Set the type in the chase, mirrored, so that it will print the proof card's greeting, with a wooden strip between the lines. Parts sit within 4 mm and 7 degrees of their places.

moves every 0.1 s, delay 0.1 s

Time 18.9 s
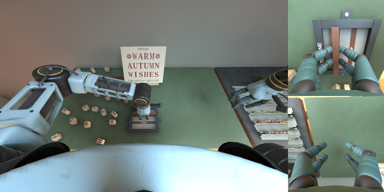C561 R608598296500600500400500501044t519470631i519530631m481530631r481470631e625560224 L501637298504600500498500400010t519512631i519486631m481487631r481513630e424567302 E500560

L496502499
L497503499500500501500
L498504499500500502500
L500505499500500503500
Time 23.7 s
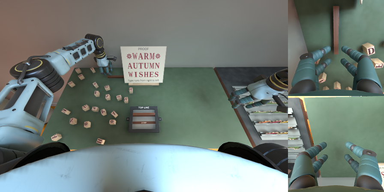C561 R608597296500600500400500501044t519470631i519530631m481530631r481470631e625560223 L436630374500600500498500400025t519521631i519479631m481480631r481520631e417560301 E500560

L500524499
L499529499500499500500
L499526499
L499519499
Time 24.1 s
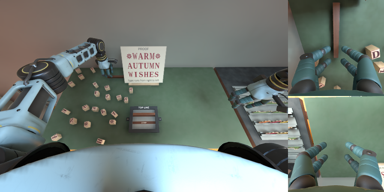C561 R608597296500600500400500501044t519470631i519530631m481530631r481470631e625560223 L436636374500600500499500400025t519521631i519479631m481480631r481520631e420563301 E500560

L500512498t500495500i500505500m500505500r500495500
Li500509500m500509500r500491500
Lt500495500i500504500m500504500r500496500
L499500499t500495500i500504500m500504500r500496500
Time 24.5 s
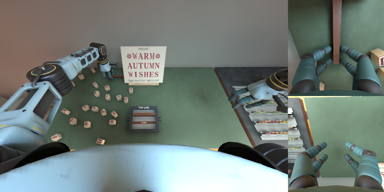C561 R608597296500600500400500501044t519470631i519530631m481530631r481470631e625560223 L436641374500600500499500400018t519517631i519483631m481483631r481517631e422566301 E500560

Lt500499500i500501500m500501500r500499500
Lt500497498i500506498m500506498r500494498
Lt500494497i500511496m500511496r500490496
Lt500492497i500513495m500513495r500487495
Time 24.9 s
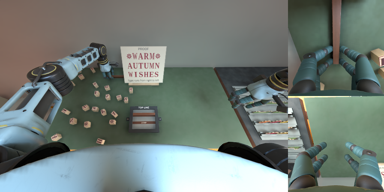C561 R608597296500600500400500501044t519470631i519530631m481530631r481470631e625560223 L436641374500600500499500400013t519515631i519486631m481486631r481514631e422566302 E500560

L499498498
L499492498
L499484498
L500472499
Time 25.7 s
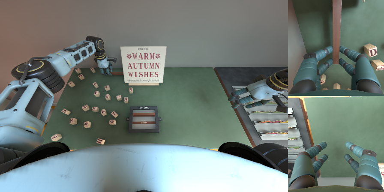C561 R608598296500600500400500501044t519470631i519530631m481530631r481470631e625560223 L435631373500600500499500400010t519513630i519487631m481487631r481513630e416560300 E500560

L459488449
L471494434
L489497424e446492449
L512499422e459494454
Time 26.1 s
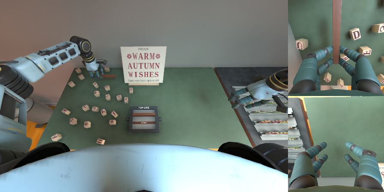C561 R608597296500600500400500501044t519470631i519530631m481530631r481470631e626560223 L424626359500600501499501400010t519513630i519487631m481487631r481513630e396557288 E500560

L531499423e471495463
L545500428e484499477
L552500432e492500488
L557500437
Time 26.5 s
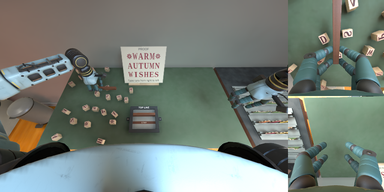C561 R608598296500600500400500501044t519470631i519530631m481530631r481470631e626560224 L431626334500600501499501400010t519513630i519487631m481487631r481513630e384555275 E500560

L561500440
L564500443
L566500445
L568500447e532511537
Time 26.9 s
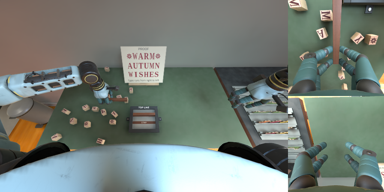C561 R608597296500600500400500501044t519470631i519530631m481530631r481470631e626560224 L451625314499600501499501400010t519513630i519487631m481487631r481513630e385556277 E500560

L569501448e542514542
L567505452e551515543
L562511456
L553520463
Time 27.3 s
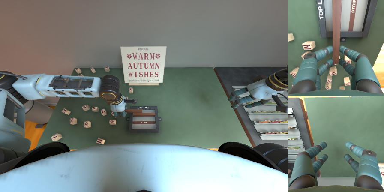C561 R608598296500600500400500501044t519470631i519530631m481530631r481470631e626560224 L473626296499600500499500400010t519513630i519487631m481487631r481513630e398561290 E500560

L541527471
L526522482
L512513490
L504505496
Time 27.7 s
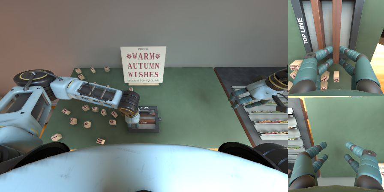C561 R608598296500600500400500501044t519470631i519530631m481530631r481470631e625560224 L488634286499600500499500400010t519513630i519487631m481487631r481513630e413568298 E500560

hold
hold
hold
L501504499500499497500
L502508499500499495500
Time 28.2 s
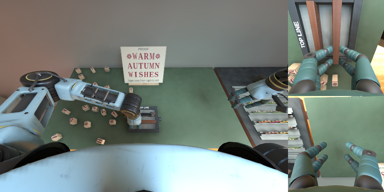C561 R608598296500600500400500501044t519470631i519530631m481530631r481470631e625560224 L489635286500600500499500400010t519513630i519487631m481487631r481513630e414569298 E500560

L501509499
L499507499
L497504499
L497503499
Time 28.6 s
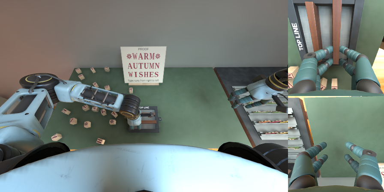C561 R608598296500600500400500501044t519470631i519530631m481530631r481470631e625560224 L490638285504600500500500400010t519513630i519487631m481487631r481513630e413571297 E500560

L497503499500500501500
L498503499500500502500
L500503499500500503500
L501504499500500503500
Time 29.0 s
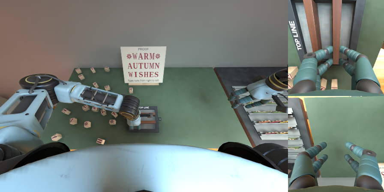C561 R608598296500600500400500501044t519470631i519530631m481530631r481470631e625560224 L489639285503600500500500400010t519513630i519487631m481487631r481513630e413571297 E500560

L501504500
L500504499
hold
L500503499t500494498
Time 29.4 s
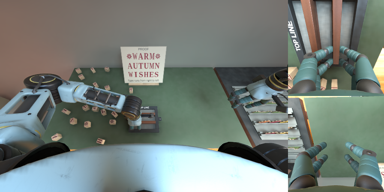C561 R608598296500600500400500501044t519470631i519530631m481530631r481470631e626560224 L489640286500600500500500400010t519513630i519487630m481487631r481513630e415572297 E500560

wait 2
Lt500497499i500506498m500506498r500494498
L500501499t501500500i500499500m500499500r500499500
Lt500502500i500498500m500498500r500502500
L500500499t500504500i500496500m500496500r500504500
L499494499
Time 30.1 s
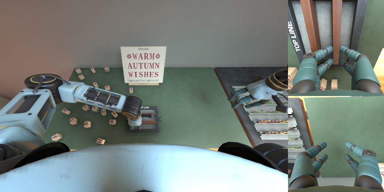C561 R608598296500600500400500501044t519470631i519530631m481530631r481470631e625560224 L490640285500600500500500400013t519515631i519486631m481486631r481514631e415572297 E500560

L499486499t500502500i500498500
L499476499i500498500m500498500
L498469501501501501500t500506500i500493500m500493500r500507500
L491471509501508503500t500510500i500490500m500490500r500510500
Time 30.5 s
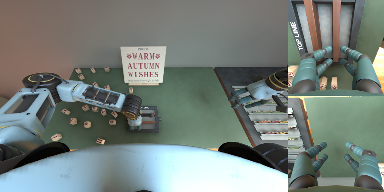C561 R608598296500600500400500501044t519470631i519530631m481530631r481470631e625560224 L490636285500600500500500400018t519518631i519483631m481483631r481517631e415571298 E500560

L483476519501517506500e493475504
L474483531501527509500i500494500
L467488541502534511500
L463493548504539512500
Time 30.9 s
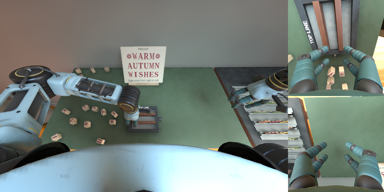C561 R608598296500600500400500501044t519470631i519530631m481530631r481470631e625560224 L485627291495600502484501401037t519527631i519474631m481474631r481526631e412563299 E500560

L461496551506542513500
L461497553508544513500
L461497553509544512500
L463499552510542510500e476482486
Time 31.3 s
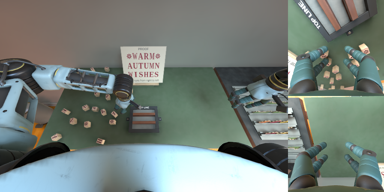C561 R608597296500600500400500501044t519470631i519530631m481530631r481470631e625560224 L472625308484598512440501420039t519528631i519473631m481473631r481527631e406556297 E500560

L466502549511540508500
L472508541510534506500
L479511531509527505500
L487510519506516503500
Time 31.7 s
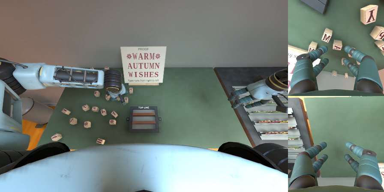C561 R608598296500600500400500501044t519470631i519530631m481530631r481470631e625560224 L461626326485594531411500455039t519528631i519473631m481473631r481527631e399551292 E500560

hold
hold
hold
hold
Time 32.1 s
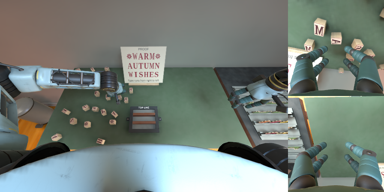C561 R608598296500600500400500501044t519470631i519530631m481530631r481470631e625560223 L458629331487592537405500468039t519528631i519473631m481473631r481527631e396552290 E500560

L500508498500501499500
L500515497
L500519497
L499517498500500500500
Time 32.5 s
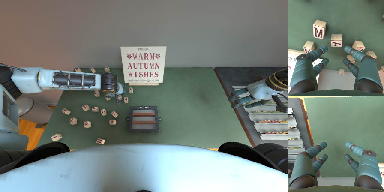C561 R608598296500600500400500501044t519470631i519530631m481530631r481470631e625560224 L458632331488592537405500469039t519528631i519473631m481473631r481527631e396553290 E500560

L499512499
L499507499t500495500i500504500m500504500r500496500
Lt500491500
Lt500496500i500504500r500496500
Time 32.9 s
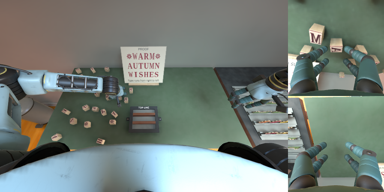C561 R608598296500600500400500501044t519470631i519530631m481530631r481470631e625560223 L458636331488592537405500469035t519525631i519474631m481474631r481526631e397555290 E500560

Lt500496500i500504500m500504500r500496500
Lt500497500i500504500m500504500r500496500
Li500504500r500496500
Lt499500500i500501500m500501500r500499500
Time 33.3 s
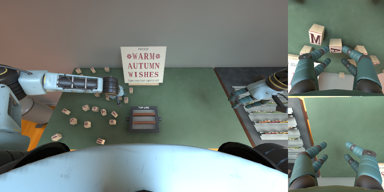C561 R608598296500600500400500501044t519470631i519530631m481530631r481470631e625560224 L458636330488592537405500469027t519521631i519477631m481479631r481521631e397555290 E500560

Lt500497499i500507498m500505499r500495499
L500499499t500496498i500508497m500506498r500494498
L500493499t500494498i500509497m500507498r500493498
L500484499i500508498
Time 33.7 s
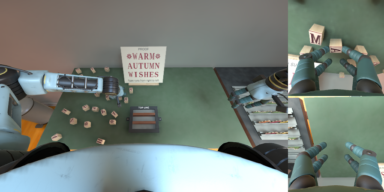C561 R608598296500600500400500501044t519470631i519530631m481530631r481470631e625560224 L458636330488592537405500469026t519520630i519478630m481483630r481517630e397555290 E500560

L499474499
L501468498500502500500e496482498
L510468493500510500500e498482499
L522472487500520500500
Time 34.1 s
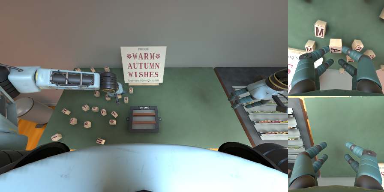C561 R608597296500600500400500501044t519470631i519530631m481530631r481470631e626560224 L459627330489592537404500471025t518520630i519478631m481487629r481513629e396552290 E500560

L536479478500533500500
L547486472500543500500
L554492466500550500500
L558496463500553500500e518495514
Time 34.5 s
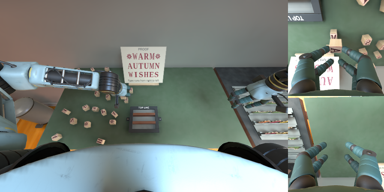C561 R608598296500600500400500501044t519470631i519530631m481530631r481470631e626560224 L472621323503592539400500509025t518520630i519478631m481487629r481513629e397548291 E500560

L559499461500555500500e522495516
L560500460500556500500e526495518
Re500499501 L559500459500556499500e532495518
L558500459500556499500
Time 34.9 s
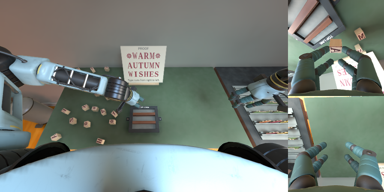C561 R608597296500600500400500501044t519470631i519530631m481530631r481470631e626560224 L492619310525592529426499567025t518520630i519478631m481487629r481513629e404545296 E500560

L555502461500553499500
L551506463500550499500
L542511469499542499500
L532514475499532499500
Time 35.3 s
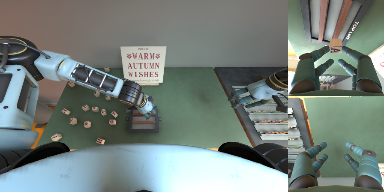C561 R608597296500600500400500501044t519470631i519530631m481530631r481470631e625560224 L511621297537592510477499597025t518520630i519478631m481487629r481513629e417545302 E500560

L519512484499520499500
hold
hold
hold
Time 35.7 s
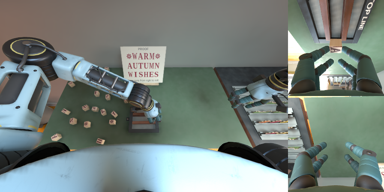C561 R608597296500600500400500501044t519470631i519530631m481530631r481470631e625560224 L517625292539592500500500600025t518520630i519478631m481487629r481513629e425547305 E500560

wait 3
Li499509498
hold
hold
L497506500i499509498
L496513500499500500500i499509498
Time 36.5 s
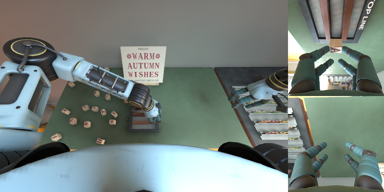C561 R608597296500600500400500501044t519470631i519530631m481530631r481470631e625560224 L518625292539592500500500600025t518520630i519478631m481487629r481513629e426547305 E500560

L497517500i499509498
L498516500i499509497
L499514499i499509497
L500512499i498509497
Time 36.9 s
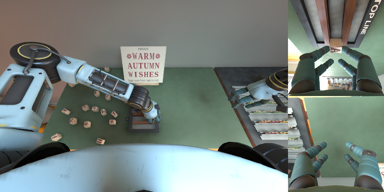C561 R608597296500600500400500501044t519470631i519530631m481530631r481470631e625560224 L517630292539592499500501600025t518520630i519478631m481487629r481513629e426550305 E500560

L501510499i498508497
L501508499i498508498
L501505499i498508498
L500503500i498509498
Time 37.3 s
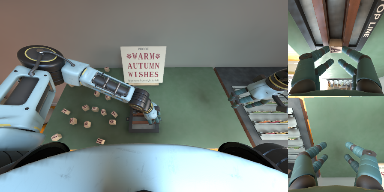C561 R608597296500600500400500501044t519470631i519530631m481530631r481470631e625560224 L518634292539592499500501600025t518520630i519478631m481487629r481513629e427553305 E500560

Li498509498
Li498509497
Li498509497
Li498509497
Li498509498
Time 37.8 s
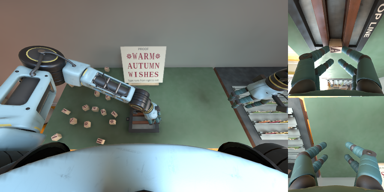C561 R608597296500600500400500501044t519470631i519530631m481530631r481470631e625560224 L518634292539592499500501600025t518520630i519478631m481487629r481513629e427553305 E500560

Lt501495499i498509498
Lt500498500i499505499
Lt499500500i500500499
L499501499t500502500i500498500m500498500r500502500
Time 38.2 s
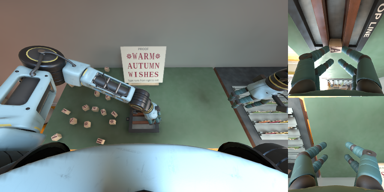C561 R608597296500600500400500501044t519470631i519530631m481530631r481470631e625560224 L518634292539592499500501600026t518520630i519478631m481487629r481513629e427553305 E500560

Lt500503500i500498500m500497500r500503500
hold
hold
L499498499
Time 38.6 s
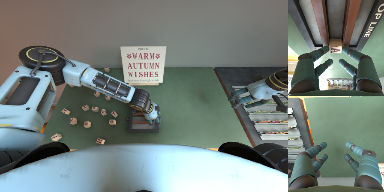C561 R608597296500600500400500501044t519470631i519530631m481530631r481470631e625560224 L518634292539592499500501600029t518522630i519477630m481484629r481516629e427553305 E500560

L499493499i500498500
L500486500e500487501
L499479499i500501500m500496501r500505501e498485500
Re500498501 L493477504500498500500t500504501i500497501m500490502r500510502e492484498
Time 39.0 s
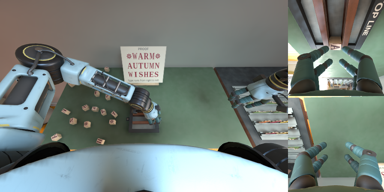C561 R608597296500600500400500501044t519470631i519530631m481530631r481470631e625560224 L518631292539592499500501600031t518523630i519475631m481484629r481516629e427551305 E500560

L483479514500493500500t500505501m500490502r500510502
L470485526500487500500i500497500r500508501
L457490538500482500500m500495501
L448494547500478500500
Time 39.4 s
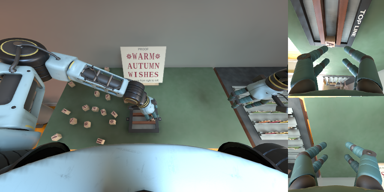C561 R608598296500600500400500501044t519470631i519530631m481530631r481470631e625560224 L511625298539592503491501600038t518527631i519473631m481474631r481526631e421547304 E500560

L444496552500476500500
L442498555500475500500r500501501
L442499557501475501500e463497476
L442500558501475501500e472498479
